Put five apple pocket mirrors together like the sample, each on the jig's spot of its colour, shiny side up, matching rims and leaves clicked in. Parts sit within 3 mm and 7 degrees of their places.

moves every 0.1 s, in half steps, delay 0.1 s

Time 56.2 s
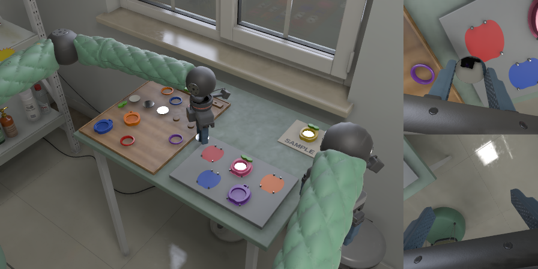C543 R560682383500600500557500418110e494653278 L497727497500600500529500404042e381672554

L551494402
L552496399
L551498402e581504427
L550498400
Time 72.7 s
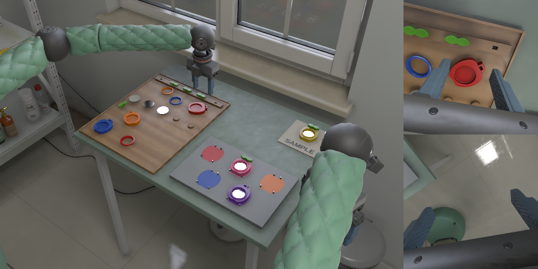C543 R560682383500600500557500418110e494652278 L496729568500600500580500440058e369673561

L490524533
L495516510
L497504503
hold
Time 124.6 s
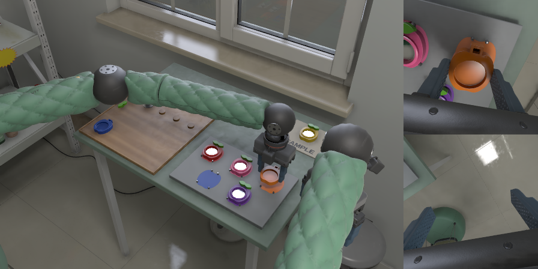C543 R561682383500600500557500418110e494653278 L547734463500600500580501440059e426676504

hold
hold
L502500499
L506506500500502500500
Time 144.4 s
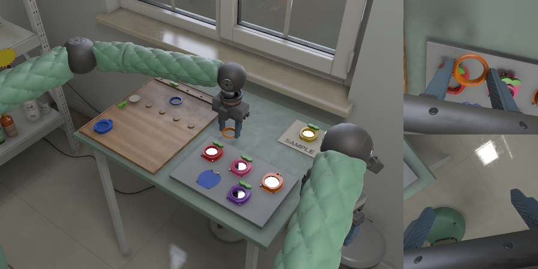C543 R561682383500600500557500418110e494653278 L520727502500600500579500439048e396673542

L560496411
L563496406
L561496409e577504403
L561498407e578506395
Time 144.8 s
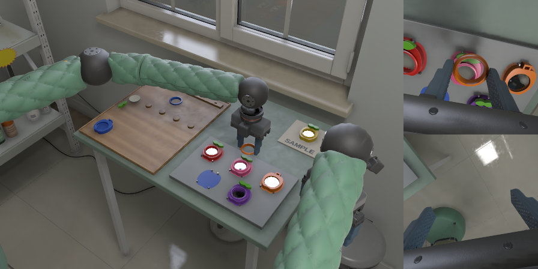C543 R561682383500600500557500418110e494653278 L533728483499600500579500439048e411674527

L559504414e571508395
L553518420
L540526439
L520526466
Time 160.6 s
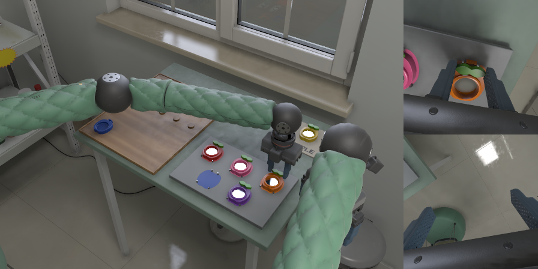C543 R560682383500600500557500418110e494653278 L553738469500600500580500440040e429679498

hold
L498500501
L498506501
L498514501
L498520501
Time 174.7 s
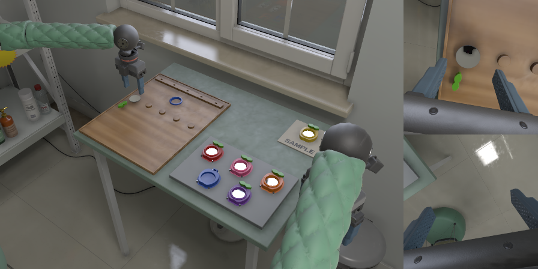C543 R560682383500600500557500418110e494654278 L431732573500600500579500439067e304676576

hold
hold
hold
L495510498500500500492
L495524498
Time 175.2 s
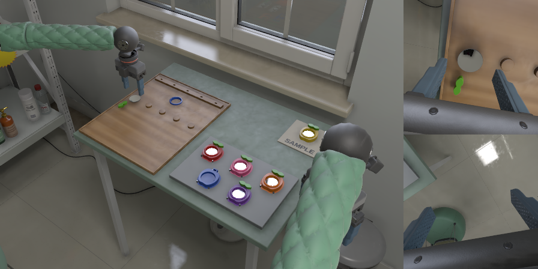C543 R560682383500600500557500418110e494654278 L431733574500600500579500439067e304676576

L495532498
L497530499
L497526499
L497520499
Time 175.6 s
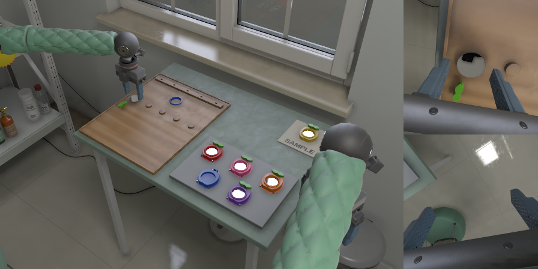C543 R560682383500600500557500418110e494654278 L430739573500600500579500439059e304679576

hold
hold
hold
hold
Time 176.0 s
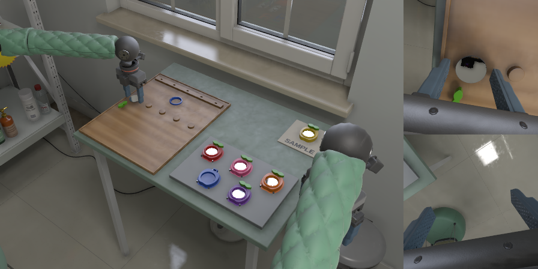C543 R560682383500600500557500418110e494654278 L430742573500600500579500439059e304680576

L500498500500500500480
hold
hold
hold
hold
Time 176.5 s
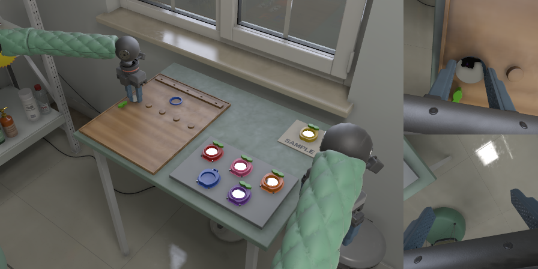C543 R560682383500600500557500418110e494654278 L431742573500600500579500439042e304680576

hold
L501470496
L506442487
L521428463e534476501
L536436439e553478501
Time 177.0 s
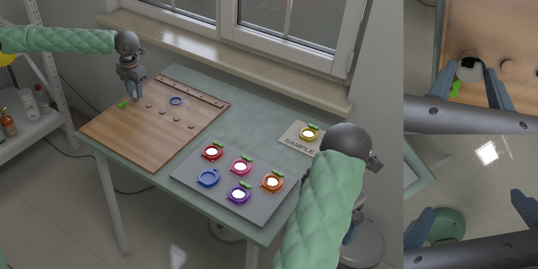C543 R560682383500600500557500418110e494654278 L432735572500600500579500439042e304678576

L550454419e571486498
L555480413500500500500e579500496
L561490407e587500493
L558498406e588504491
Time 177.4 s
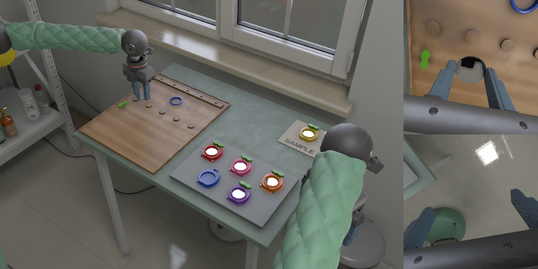C543 R561682383500600500557500418110e494654278 L443727555500600500579500439042e316674576

L557498408e589506488
L557498408e592506485
L557498408e593504480
L559498408e594506478
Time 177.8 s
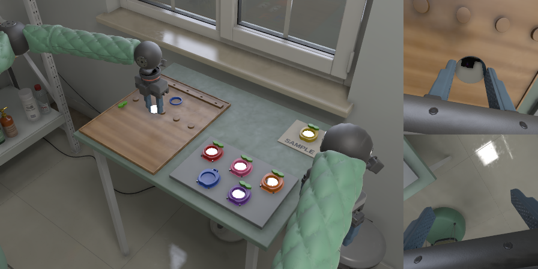C543 R561682383500600500557500418110e494654278 L456727535500600500579500439042e332674573

L557498408e595506473
L557498408e595506469
L557496408e596506466
L557496408e597506462
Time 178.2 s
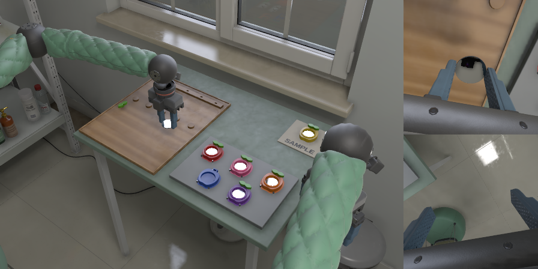C543 R561682383500600500557500418110e494653278 L468728515500600500579500439042e351674568

L559498408e597506458
L559496408e598506453
L559498408e594508448
L557496408e593506444
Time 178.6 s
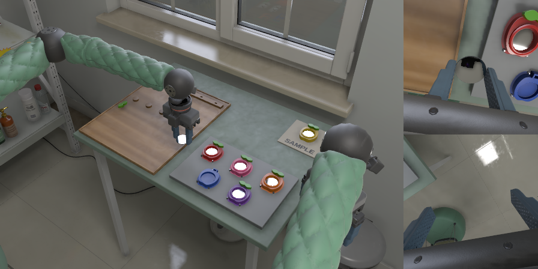C543 R561682383500600500557500418110e494653278 L481728496500600500579500439042e370674560

Re509506514 L557498408e592506441
L555502409e589508439
L553518416
L547520429
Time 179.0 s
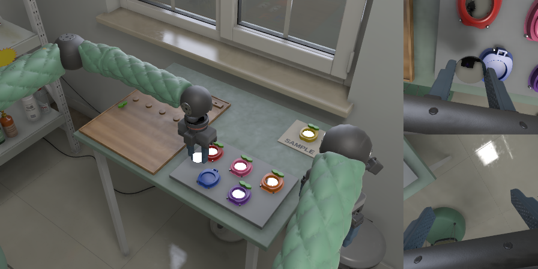C543 R560683383500600500557500418110e494654278 L494729476500600500579500439042e387674549

L526530453
L508528480
L501516496
hold
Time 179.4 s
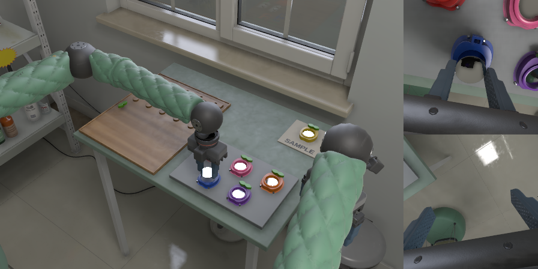C543 R560682383500600500557500418110e494654278 L499735468500600500579500439042e396678542

hold
hold
L498504501
L498512501
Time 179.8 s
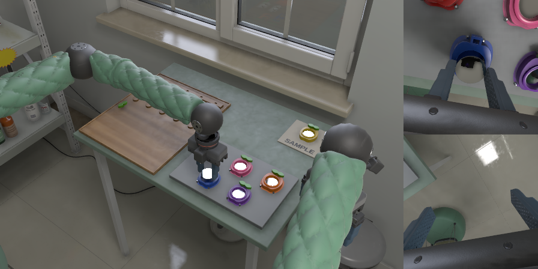C543 R561682383500600500557500418110e494654278 L500735468500600500579500439042e396678542

L498516501
L498512501
L498506501
hold
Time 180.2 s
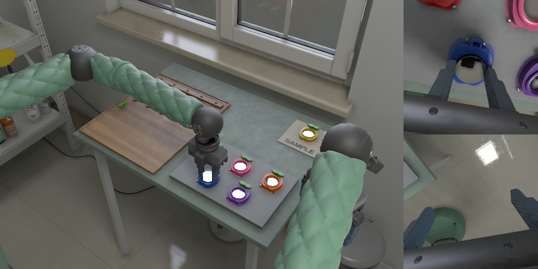C543 R561682383500600500557500418110e494654278 L500739468500600500579500439042e397680542

hold
L496496499500500500523
hold
hold
hold
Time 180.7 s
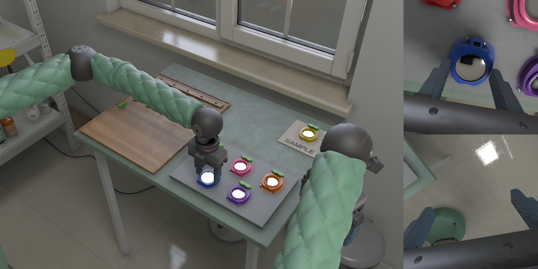C543 R560682383500600500557500418110e494654278 L500739468500600500579500439065e396680542

L499492503
L495470510e503486497
L491448522e496474506
L482442551e478476521
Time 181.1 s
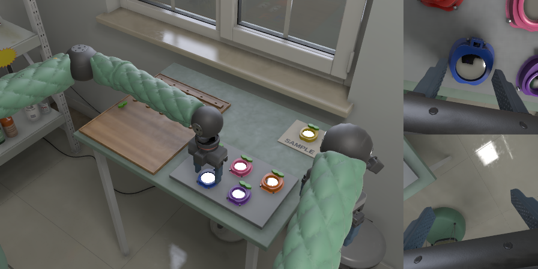C543 R561682383500600500557500418110e494653278 L499737468500600500579500439065e396679542

Re505506513 L473458579e461490533
L471468599e452492540
L467486605e448502539
L467496605e447508537
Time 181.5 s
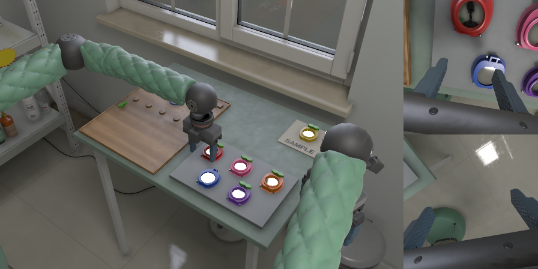C543 R561682383500600500557500418110e494653278 L495728483500600500579500439065e387674550

L467498605e448508533
L467498607e447508531
L467498605e450506528
L467498605e452508527
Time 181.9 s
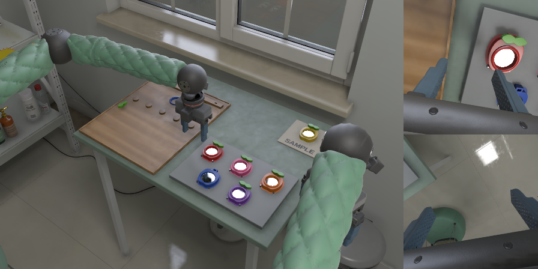C543 R561682383500600500557500418110e494653278 L489727506500600500579500439065e373674559

L467496607e453506523
L467498605e458506519
L467498605e460506518
L467498607e461506516
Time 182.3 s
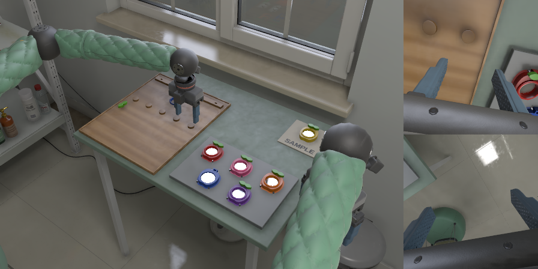C543 R560682383500600500557500418110e494654278 L482727528500600500579500439065e360674565

L469494606e465502514
L466502603e468510511
L468500604e472508510
L469506600e477510508
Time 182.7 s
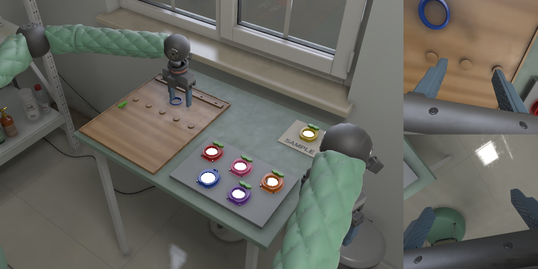C543 R560682383500600500557500418110e494653278 L475728551500600500579500439065e349674569

L473516588
L480522558
L489522529
L495514510
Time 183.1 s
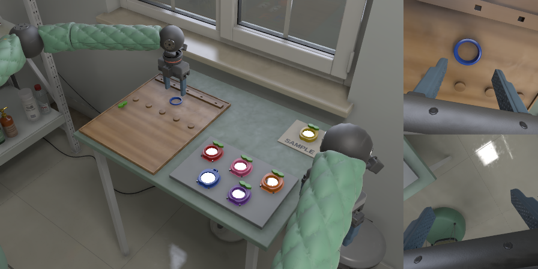C543 R560682383500600500557500418110e494654278 L470731569500600499579500439065e343676571

hold
hold
hold
L497516499
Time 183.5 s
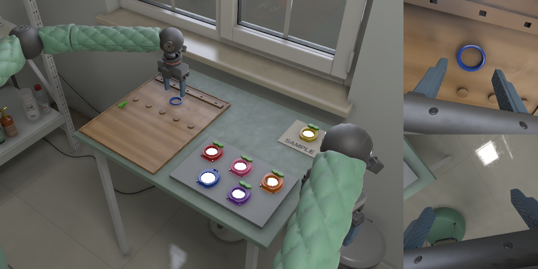C543 R561682383500600500557500418110e494654278 L470733570500600500579500439065e343677571

L499534498
L500540500e517520494
L498534501e517516494
Re509502514 L497524499e514514497
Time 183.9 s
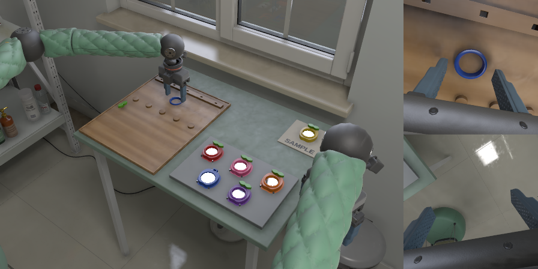C543 R561682383500600500557500418110e494653278 L470740570500600500579500439065e343679571

L497518499
L498510501
L498500501
hold
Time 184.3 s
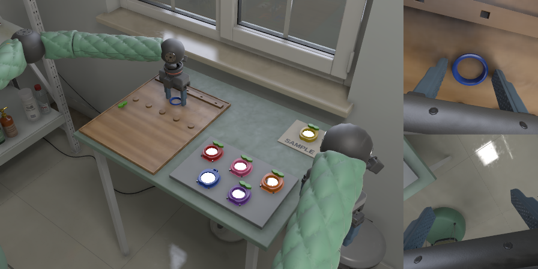C543 R561682383500600500557500418110e494654278 L470744570500600500579500439065e343681571

hold
L497498499500500500480
hold
L498498501
hold
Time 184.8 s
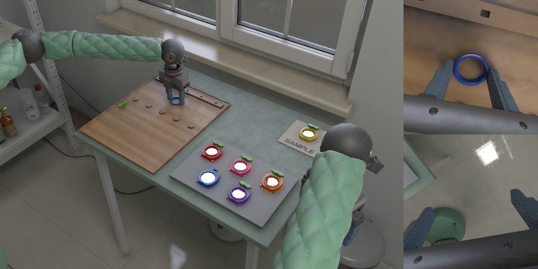C543 R560682383500600500557500418110e494653278 L470744570500600500579500439049e343681571

hold
L497496499500500500496
hold
hold
L496498501
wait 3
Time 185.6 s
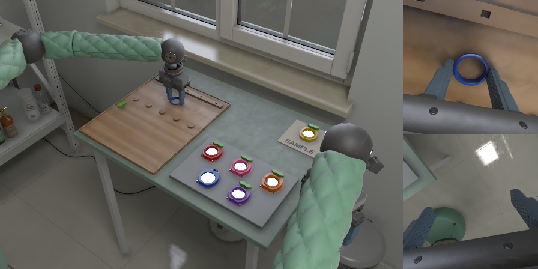C543 R560682383500600500557500418110e494653278 L470744570499600500579500439049e343681571

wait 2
L499468496
L500438487
L508424461
L517428433e537474489
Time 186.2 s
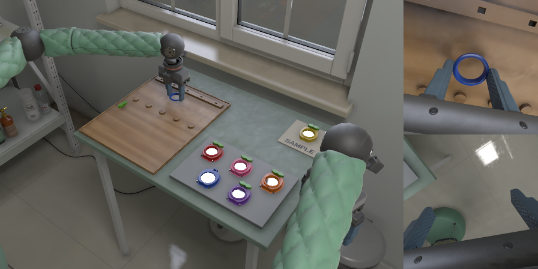C543 R560682383500600500557500418110e494653278 L470736568500600500579500439049e343679571

L525448409e548480485
L527476400e554494483
L528494393e559506480
L530496392e560506477
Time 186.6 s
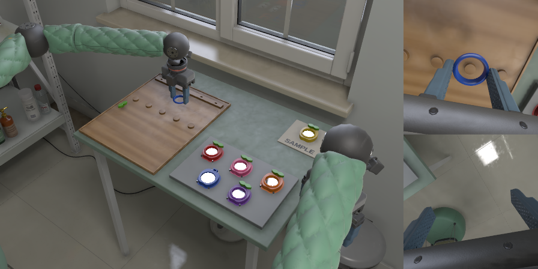C543 R561682383500600500557500418110e494654278 L476728548499600500579501439049e350674569

L528498391e564508476
L529496388e567508473
L530496390e568508470
L530498390e571506467
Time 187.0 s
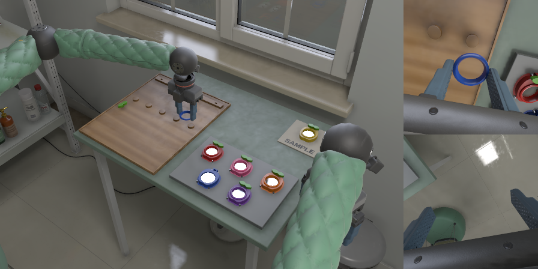C543 R560682383500600500557500418110e494654278 L483727525500600500579501439049e361674565

L528498391e572508462
L528498393e571508460
L528498391499500498500e574508457
L530496390e575506453
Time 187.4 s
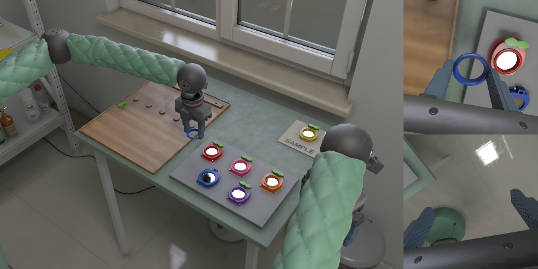C543 R561682383500600500557500418110e494654278 L490728502499600500579501439049e374674558

L529496388e578508450
L528502393e576510446
L527512400
L523522414
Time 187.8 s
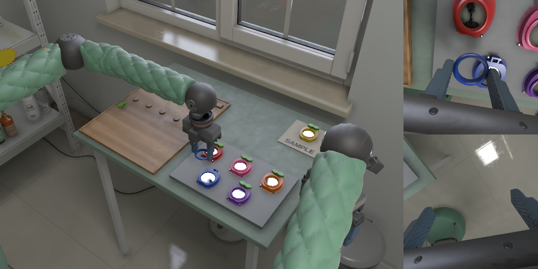C543 R561682383500600500557500418110e494653278 L496728478500600500579500439049e388674549

L514528442
L505526473
L499516492
hold
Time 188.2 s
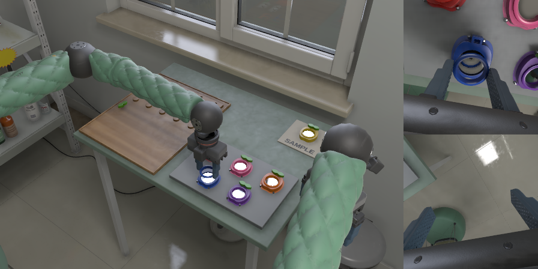C543 R561682383500600500557500418110e494653278 L499734468500600500579500439049e396677542

hold
hold
hold
hold
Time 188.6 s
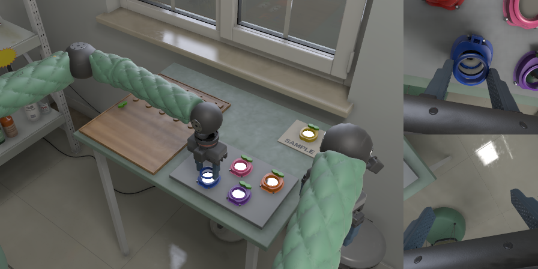C543 R560682383500600500557500418110e494653278 L499735468500600500579500439049e396678542

L498508501
L498518501
L498520501
L498514501
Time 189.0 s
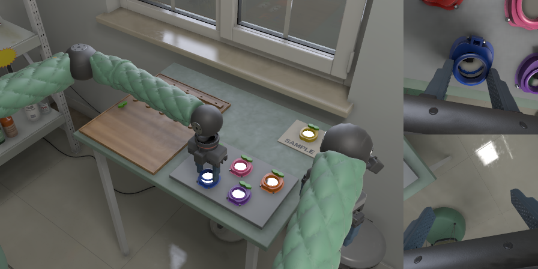C543 R560682383500600500557500418110e494653278 L499737468500600500579500439049e396679542

hold
L496500499
hold
hold
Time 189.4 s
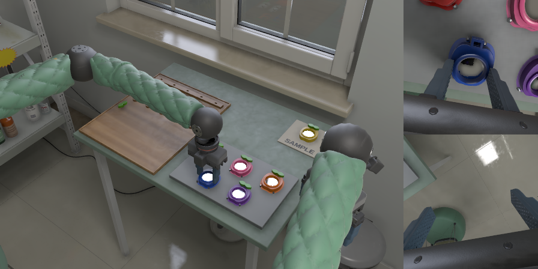C543 R560682383500600500557500418110e494653278 L499739468500600500579500439049e396681542

L498498501500500500510
L498498501500500500507e510500492
Re506502513
Le506504494
hold
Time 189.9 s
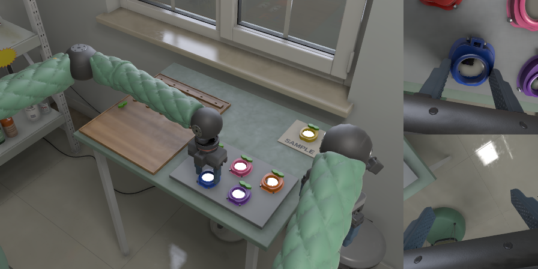C543 R560683383500600500557500418110e494655278 L499739468500600500579500439056e396679542

L496494501
L498480501
hold
L496490499
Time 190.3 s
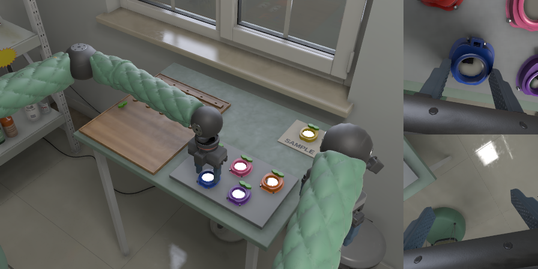C543 R561682383500600500557500418110e494653278 L500737468500600500579500439056e396679542

hold
hold
L498498501500500500480
hold
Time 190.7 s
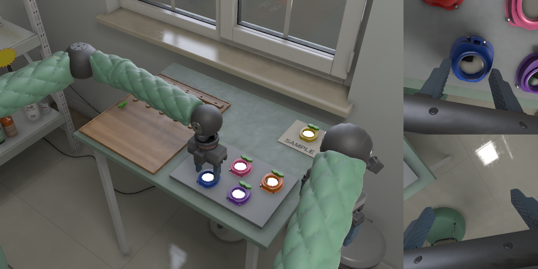C543 R560682383500600500557500418110e494653278 L499737468500600500579500439056e396678542

hold
hold
hold
L498504501
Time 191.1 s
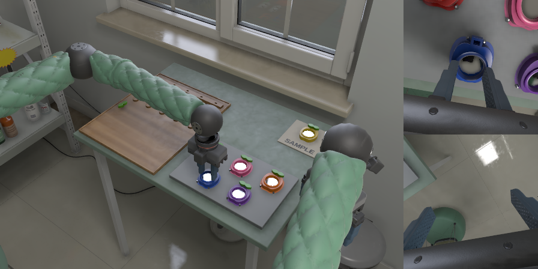C543 R560682383500600500557500418110e494653278 L499737468500600500579500439036e396678542

L498512501
L498522501
L496530501
L496532501
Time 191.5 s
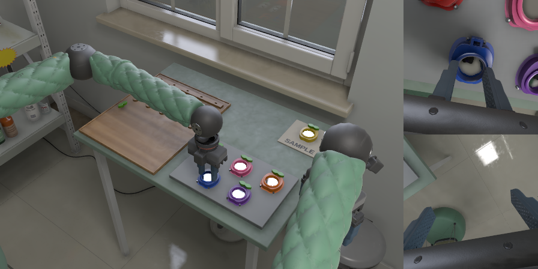C543 R560682383500600500557500418110e494653278 L500738468501600500579500439036e396679542

L496528501
L496510501
L496492501
L496490499
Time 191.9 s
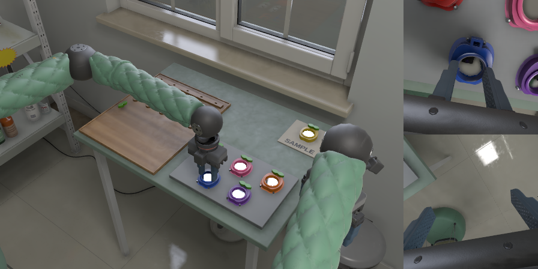C543 R561683383500600500557500418110e494653279 L500738468500600500579500439036e397680541

L496490499
hold
hold
hold
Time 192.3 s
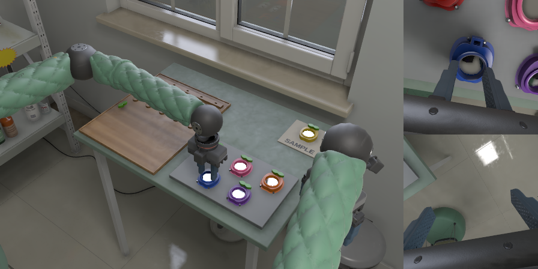C543 R560682383500600500557500418110e494653278 L499737468500600500579500439036e396679542

hold
L500498500
L500496500
hold
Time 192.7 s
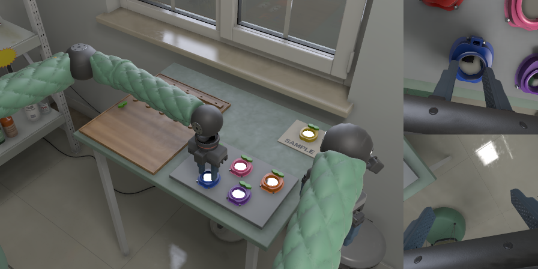C543 R561682383500600500557500418110e494653278 L500737468500600500579500439036e396679542

hold
hold
L489472512500500500522
L478450527e486478513
L456450551500506500500e461478533
